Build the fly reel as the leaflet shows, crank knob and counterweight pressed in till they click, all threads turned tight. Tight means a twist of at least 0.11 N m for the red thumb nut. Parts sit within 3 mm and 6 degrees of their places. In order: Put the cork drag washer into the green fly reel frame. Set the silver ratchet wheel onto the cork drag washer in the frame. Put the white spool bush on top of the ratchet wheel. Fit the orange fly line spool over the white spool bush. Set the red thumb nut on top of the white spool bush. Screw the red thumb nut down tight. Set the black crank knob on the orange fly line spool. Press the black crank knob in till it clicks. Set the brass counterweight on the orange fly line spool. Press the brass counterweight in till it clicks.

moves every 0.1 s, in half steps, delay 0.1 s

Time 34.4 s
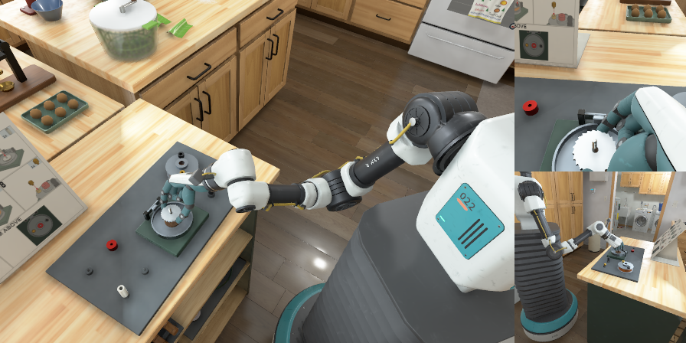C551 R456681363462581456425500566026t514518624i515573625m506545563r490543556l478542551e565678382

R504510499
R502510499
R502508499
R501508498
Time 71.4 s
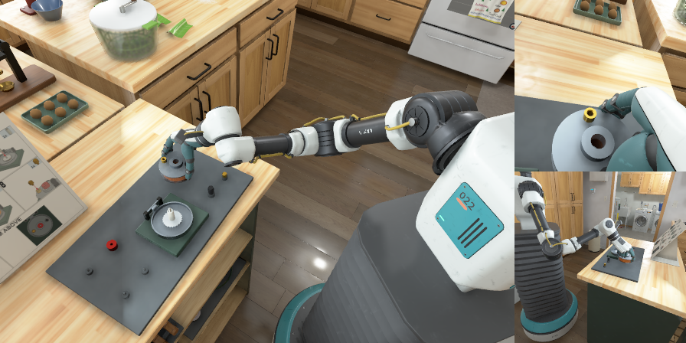C551 R455675399476594475428500569084t515498625i524601626m506594625r490542556l478541551e557658417

R500448463500462500500
R500472461500462500500
R500488461500462500500
R500494461498460501500
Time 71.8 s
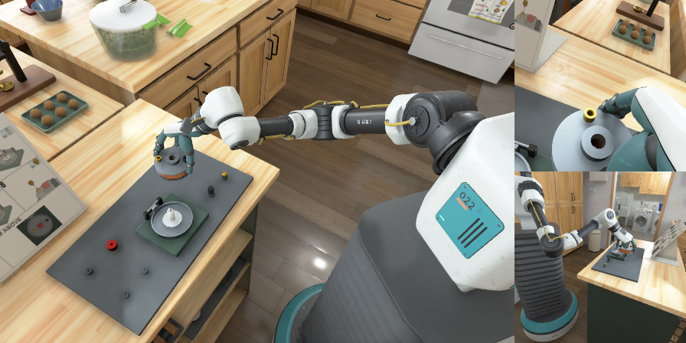C551 R455666391484594470412500547084t515498625i524601626m506594625r490542556l478541551e555653421

R500496461498460501500
R500496461500462500500
R500496461500462500500
R500496461500462500500
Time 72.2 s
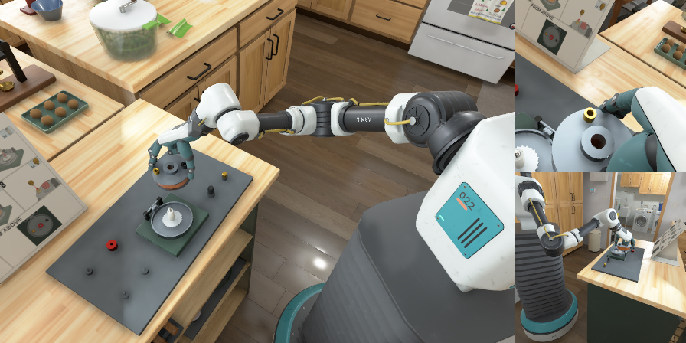C551 R455666383493594467402500521084t515498625i524601626m506594625r490542556l478541551e553652421

R500496461500462500500
R502496460500462500500
R502496460498462501500
R502496462498464501500
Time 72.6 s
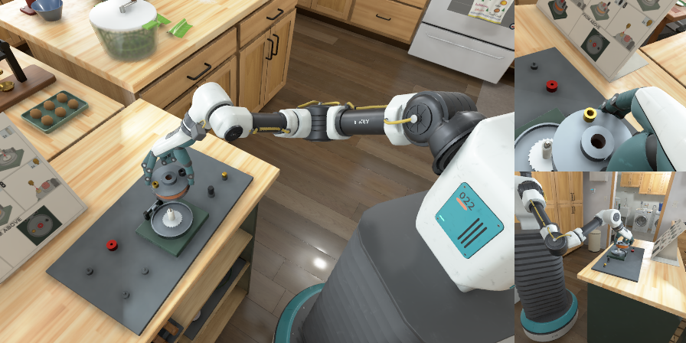C551 R455666375503594466400500493084t515498625i524601626m506594625r490542556l478541551e549653417

R501498467500468500500
R500496469500470500500
R500496471500474500500
R502496475501476502500
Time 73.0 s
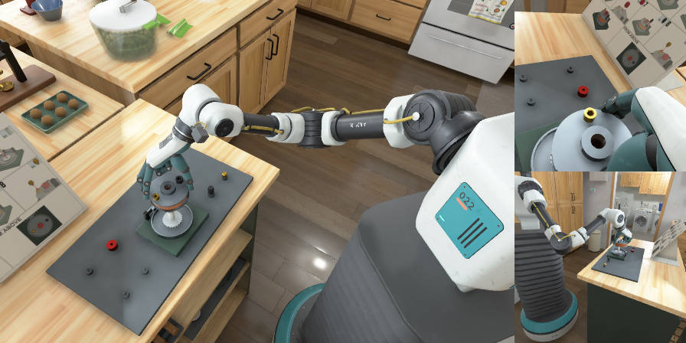C551 R456666369510594467404500471084t515498625i524601626m506594625r490542556l478541551e544654411

R503496479500480500500
R503494481500482500500
R504496482500486500500
R503496487501490502500
